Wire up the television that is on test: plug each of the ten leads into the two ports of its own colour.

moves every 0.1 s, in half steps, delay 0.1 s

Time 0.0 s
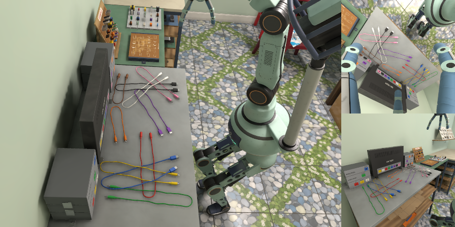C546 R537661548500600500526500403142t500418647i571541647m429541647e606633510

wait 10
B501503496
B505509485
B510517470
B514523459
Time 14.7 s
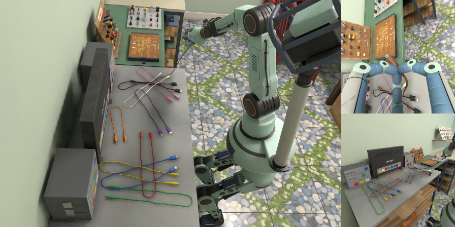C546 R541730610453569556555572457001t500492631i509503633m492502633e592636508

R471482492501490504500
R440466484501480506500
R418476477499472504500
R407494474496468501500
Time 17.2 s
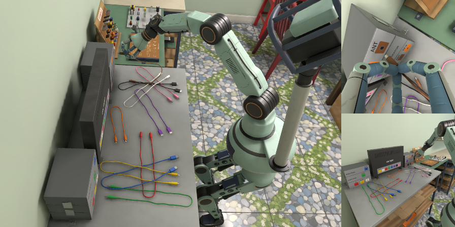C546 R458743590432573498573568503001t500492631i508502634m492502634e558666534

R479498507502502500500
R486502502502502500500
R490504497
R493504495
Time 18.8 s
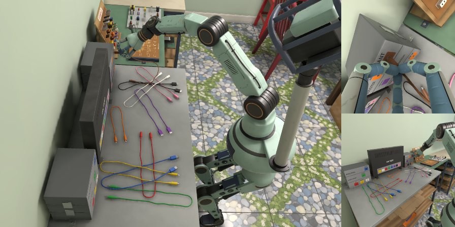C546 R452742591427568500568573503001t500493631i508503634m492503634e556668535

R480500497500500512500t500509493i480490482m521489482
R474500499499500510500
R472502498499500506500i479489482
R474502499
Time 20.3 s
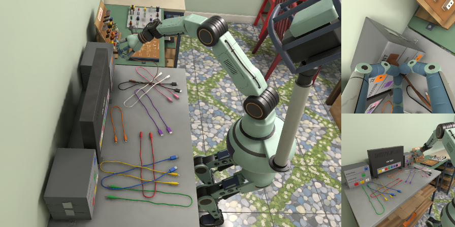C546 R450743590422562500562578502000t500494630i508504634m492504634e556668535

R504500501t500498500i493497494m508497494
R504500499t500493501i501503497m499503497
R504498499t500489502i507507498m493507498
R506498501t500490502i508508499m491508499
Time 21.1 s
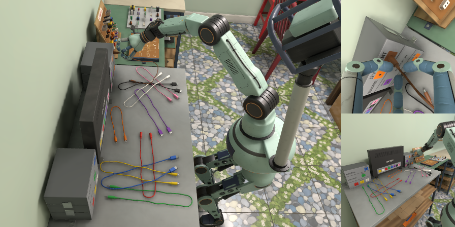C546 R453741590422562500562578502023t500481633i517510632m483510632e557666535

R516480500491512505500
R518476498483522506500
R517480496477526507500
R515484496477528509500
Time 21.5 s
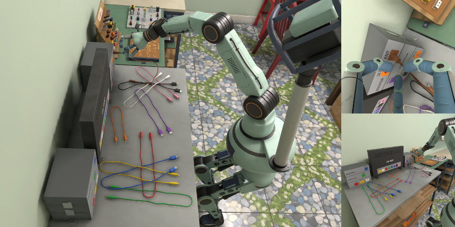C546 R457737590419559504558580485022t500481633i516509632m483510632e561661532

R514490498477528509500
R515492496477526507500
R513494496475526507500
R511496493475526507500
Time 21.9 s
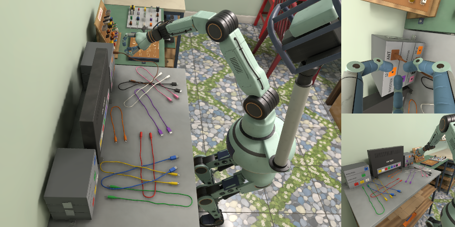C546 R460735589417555510547578459022t500481633i516509632m483510632e563657529

R511498493477528507500
R511498493477528507500
R511500493475526507500
R511502493475526507500
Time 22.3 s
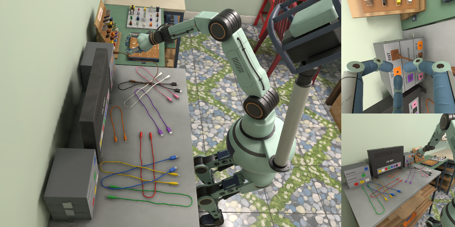C546 R463734588417553518529569434022t500481633i516509632m483510632e565654525

R509504493475526507500
R509504493477526507500
R511504495477526507500
R511504493475526507500
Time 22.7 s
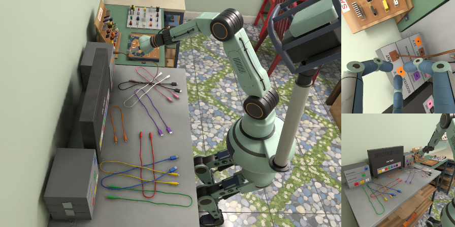C546 R465735587418552524513558420022t500481633i516509632m483510632e566652522

R509504493475526507500
R509506493477526507500
R509506493477526507500
R509506493475526507500
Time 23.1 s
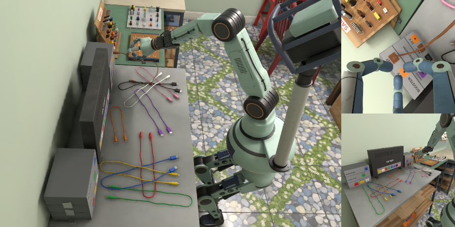C546 R467737586421553531491540409022t500481633i516509632m483510632e567651520

R509506493475526509500
R509508493475526507500
R509508493475526507500
R507508493477526507500
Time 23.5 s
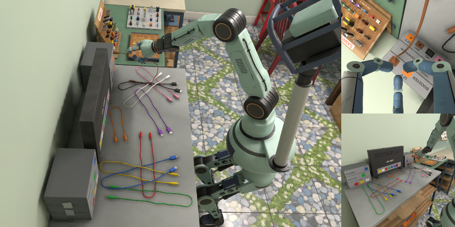C546 R469738584424555536470520407022t500481633i516509632m483510632e567650518

R507508493477526507500
R509508493475526509500
R509508493475526509500
R507510493477526507500
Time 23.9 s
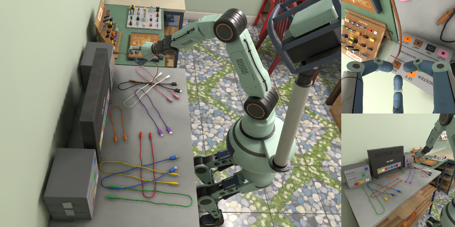C546 R471740583429557540451500413022t500481633i516509632m483510632e567649516

R507510493477526507500
R509510493475526509500
R509510495475526509500
R507508495477526507500
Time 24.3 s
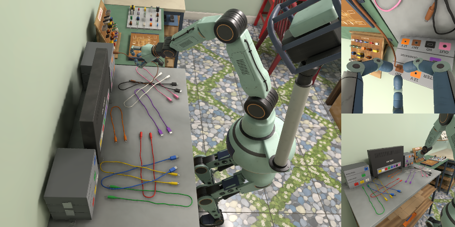C546 R473742581433560543437483424022t500481633i516509632m483510632e567649514

R507508493477524507500
R507510493475524509500
R509512493475526509500
R507510495477526509500
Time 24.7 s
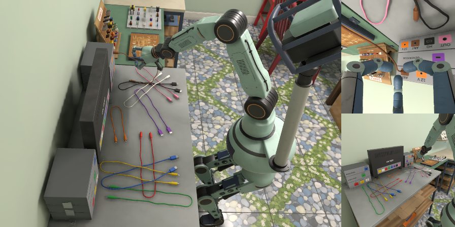C546 R475745580437564543426466443022t500481633i516509632m483510632e567648513

R507510495477526509500
R507510495475526509500
R507510493475526507500
R507510493475526509500
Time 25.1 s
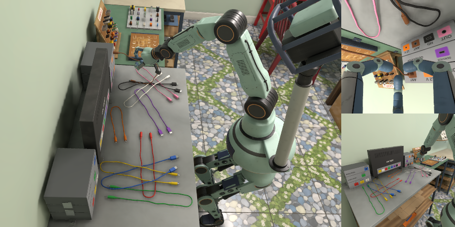C546 R477747578441569543419452466022t500481633i516509632m483510632e567648513

R507512493477524509500
R507512495477526509500
R507512495477526507500
R507512495477524507500
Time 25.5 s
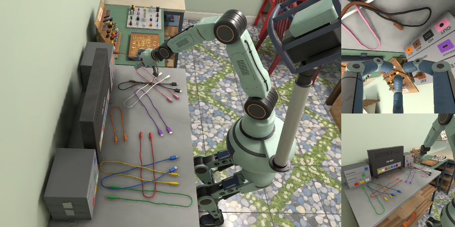C546 R478750577445573541418443492022t500481633i516509632m483510632e567649513

R507512495477524509500
R505512495475526509500
R505512495475524509500
R504510497477524509500
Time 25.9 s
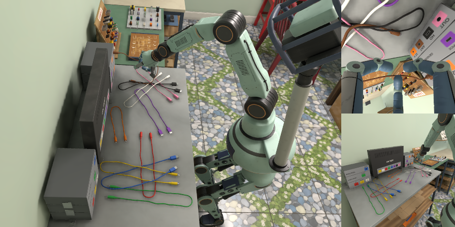C546 R480753576448577538423439519022t500481633i516509632m483510632e566649513

R504508497485516506500
hold
R500500500
hold
R500500500498500500500
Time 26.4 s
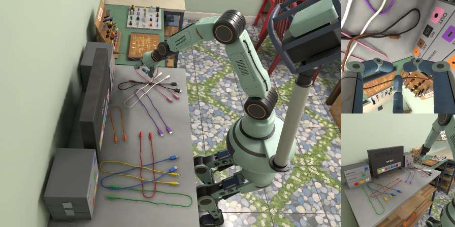C546 R480754575448578536427438529022t500481633i516509632m483510632e566649514

R502506498490510503500
R504510497481520508500
R506514497477524509500
R506514497475526507500
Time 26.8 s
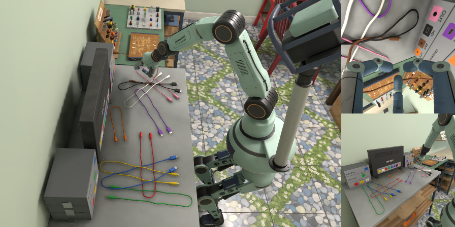C546 R481755574449579533433439542022t500481633i516509632m483510632e565650515

R504514497475526507500
R505514495475526509500
R505514495475526509500
R504516497475526509500
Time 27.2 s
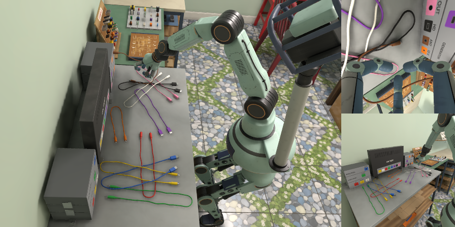C546 R482758573450582527447446565022t500481633i516509632m483510632e565651516

R502518496477526507500
R502518498477526507500
R500520498475526509500
R500520500475524509500
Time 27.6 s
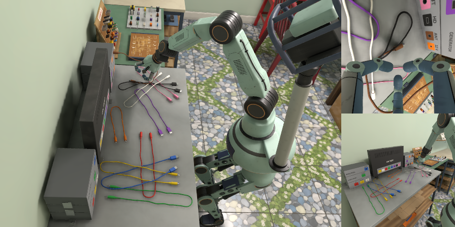C546 R482762572450584522465458583022t500481633i516509632m483510632e563653518

R500522500475524507500
R498522500477524507500
R498516500485516504500
R500506500494506501500
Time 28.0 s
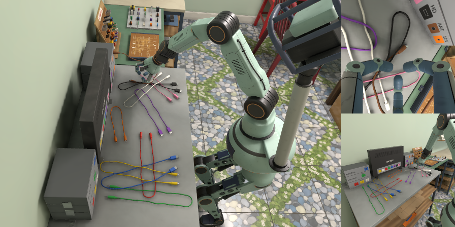C546 R482767572449585515484473595022t500481633i516509632m483510632e561655521

R500500500
hold
R496500499
R474504499500492500500
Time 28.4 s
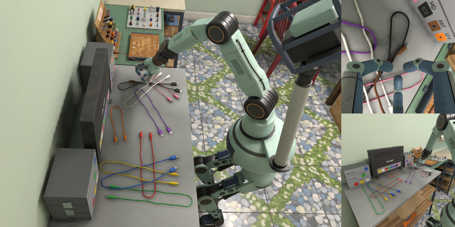C546 R482767572449585515484474595022t500481633i516509632m483510632e561655521

R448510495500482500500
R436514494500478500500
R432512493500478500500
R434512494500478500500
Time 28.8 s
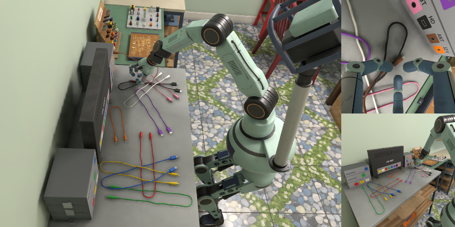C546 R471769571448585508472474592022t500481633i516509632m483510632e555663525

R436512496500480502500
R450520496500488502500
R470530496
R486528498
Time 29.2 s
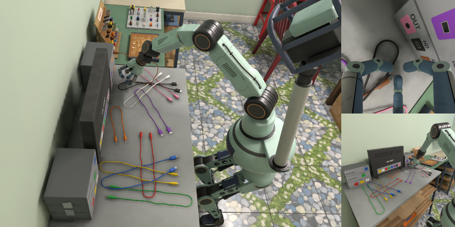C546 R459773570448585502462474589022t500481633i516509632m483510632e548671527

R496520501
R500510500
hold
R500504500
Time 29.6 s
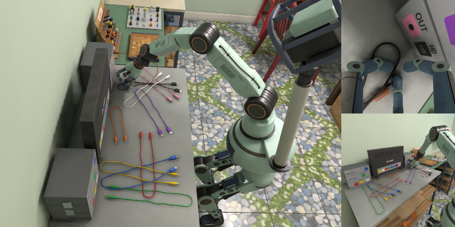C546 R458777569447585502462474589022t500482632i516509632m484510632e547673528

Rm500500501
hold
Rt500504501i496498501m503498501
Rm504498500
Rt500505500i496498500m504497500
Rt500504500i495497500m504497500
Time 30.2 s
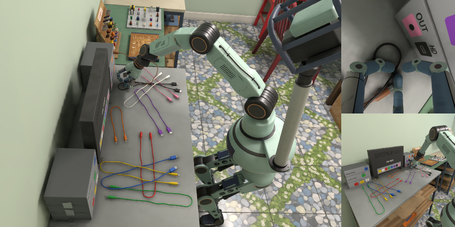C546 R458777569447585502462474589014t500485633i513508633m487508633e547673528

Rt500504500i495497500m504497500
Rt500504500m504497500
Rt500504500i495497500m504497500
Rt500505500i495497499m504497500
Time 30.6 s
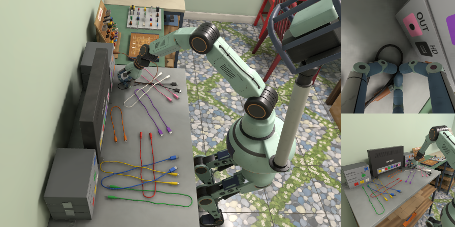C546 R458777569447585502462474589005t500490633i509505634m491505633e547673528

Rt500505500i494497499m505497500
Rt500501499i494496498m505497499
Ri493496498m501499499
Rt500507495i490494491m508494493
Rt500514490i483490483m516491485
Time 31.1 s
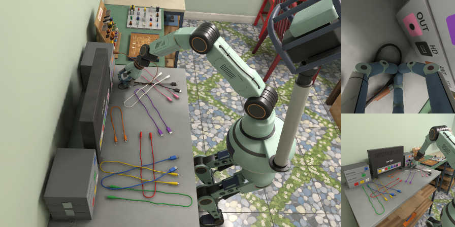C546 R458777569447585502462474589002t500490633i507504636m492505634e547673528

Rt500519486i478487475m522487478
Rt500515489i481489480m518489483
Rt500511493i486491486m513491490
Rt500509495i489493489m510492492
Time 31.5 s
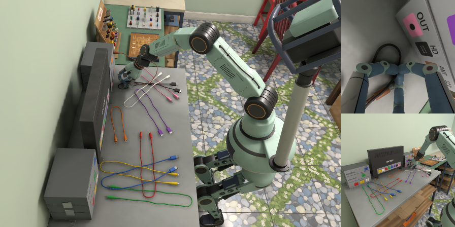C546 R458777569447585502462474589000t500492633i506504635m494505632e547673528

R500494500
R500486498500498500500t500509494
R498480486500486500500
R498478471500474500500
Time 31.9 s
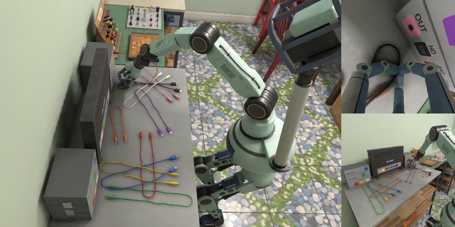C546 R458775568447585500458474587000t500492633i506504635m494506633e548671527

R504480456500468500500
R511484445500466500500
R519492442500462500500
R527502445500462500500
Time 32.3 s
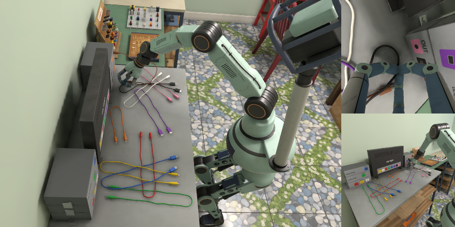C546 R459771558448585489440473575000t500492633i506504635m494506633e550668525

R530512453498468500500t500510492i486491486m513491489
R529516461498472498500t500509494i488492489m511492492
R526516473500480498500
R518516482500490500500i489492489m510492492
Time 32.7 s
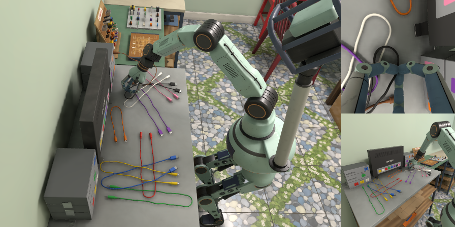C546 R466774548452585477424473559000t500492633i506504635m494506633e551666524

R509510491t500505496i493495491m506494494
Rt500496498i502500495m498499497
Rt500490499i510504497m491503499
Rt500489500i511505499m490505500
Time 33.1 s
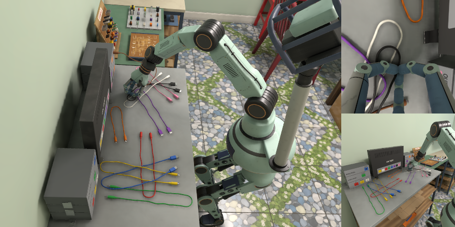C546 R468776547453585476423473557004t500489631i508504631m491506631e551666524

Rt500490501i510506501m490505501
Ri505503501m495503501
Rt500497501m498501501
hold
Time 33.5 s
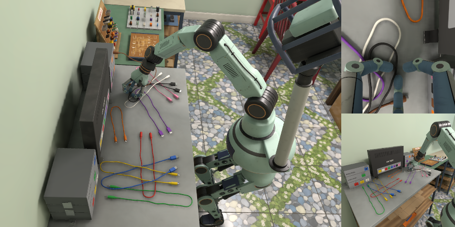C546 R468776547453585476423473557024t500480632i517510632m483510632e551666524

R500498500m501499500
R500492500
R500478500t500501500
R502466502t500502500
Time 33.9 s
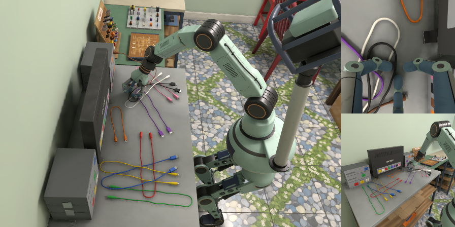C546 R467773547453585476423473558024t500479633i517510632m484510632e552665523

R509462511500510500500
R515464524500522500500
R520466531500528500500
R520468533500530500500
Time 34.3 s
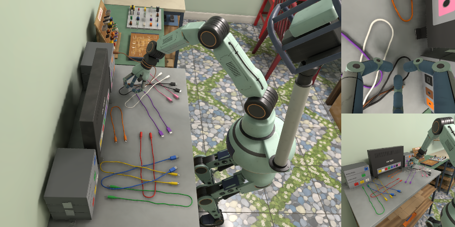C546 R470766550450585481429473565023t500481633i517510632m484509632e557659522

R522484533500530500500
R524502533500532500500
R524510535500534500500
R524510535500534500500
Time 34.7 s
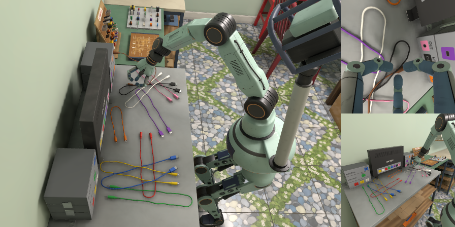C546 R475764558447585493447473581022t500481633i517510632m484509632e560656521

R524510535500532498500
R524510535500532498500
R522510535502534500500
R522510535502534500500
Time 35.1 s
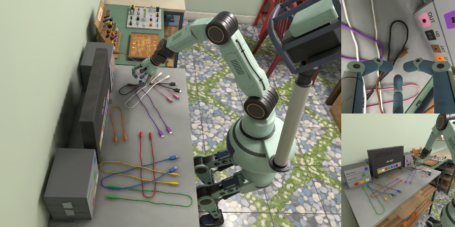C546 R480766567448585506469474591022t500481633i517510632m484509632e561655521

R513506522500520500500
R505504507500506500500
hold
hold
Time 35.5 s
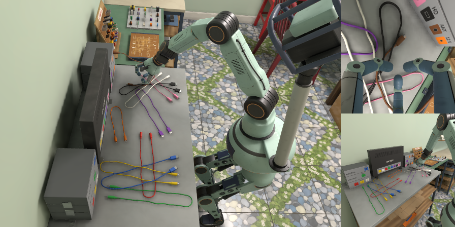C546 R482767571448585513481474595022t500481633i517510632m484509632e562655521

R479510491500498500500
R458520483500494500500
R448524477500492500500
R452522478500494500500
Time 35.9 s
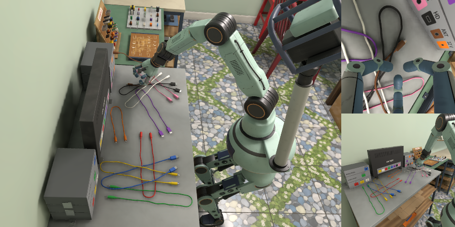C546 R475771567448585511477474594022t500481633i517510632m484509632e557659522

R470524484
R485528492
R494524497
R498516500
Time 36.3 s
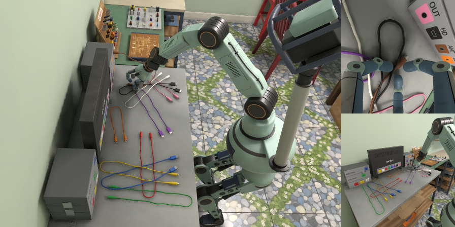C546 R470776565448585511476474594022t500481633i517510632m484509632e553663522

hold
hold
hold
hold
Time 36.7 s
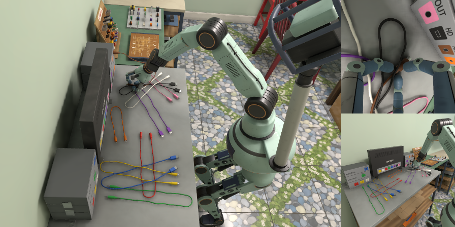C546 R470777565448585510476474594022t500482632i517510632m484509632e553663522

Rt500504500i496498500m504498500
hold
Ri496498500m504498500
R500504502t500503501i498499500m504497500
Rt500503501i501500500m504497500
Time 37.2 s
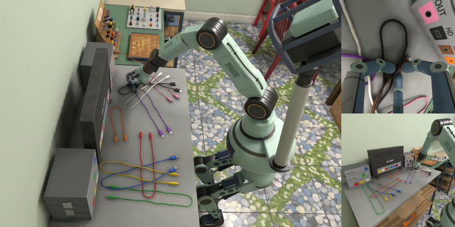C546 R470777565448585511476474594014t500486632i514508632m488507633e553663522

Rt500504500i501500500m504497500
Rt500504500m500501500
Rt500504500
Rt500504500m499501499
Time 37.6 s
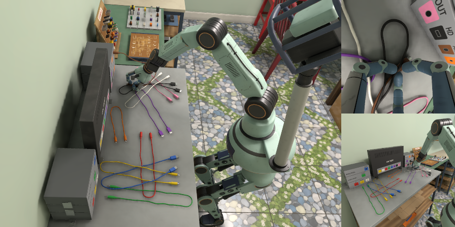C546 R470777565448585511476474593011t500490632i515508632m489507633e553663522

Rt500504500
Rt500499500m500498499
Rt500501499i497498499m503496498
Rt500502498i495497498m505495497
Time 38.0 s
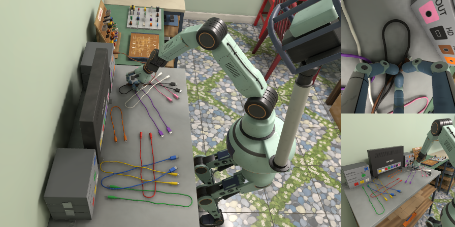C546 R470777565448585511476474593010t500492632i515508632m489508632e553663522

hold
hold
hold
R500498500
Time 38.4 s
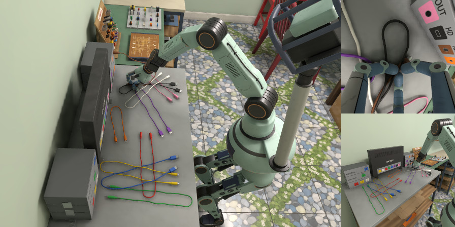C546 R470777565448585511476474593007t500491632i512507631m490507633e553663522

R500492500t500503498
R499486510500504500500i497498498m505496496
R499482526500512500500t500504498
R499484540500522500500
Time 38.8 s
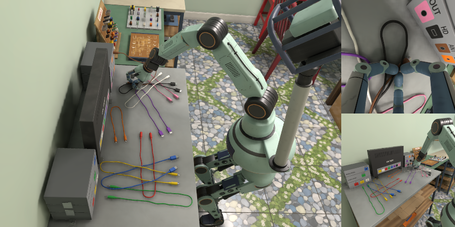C546 R470774568449585513480474594006t500492632i511507631m490507632e554663523

R497490552500528500500
R497498556502528500500
R497506552502528500500
R499510542500524502500
